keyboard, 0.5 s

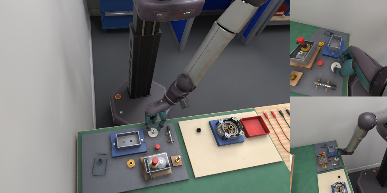R 104 744 329, 4 89 -46, -100 1 -6, 12, tips 15 28 124, 15 66 125, 7 44 74, -10 40 66, -22 38 59. Camera 803, 7 83 55, 100 -9 0

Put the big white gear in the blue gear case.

> f5
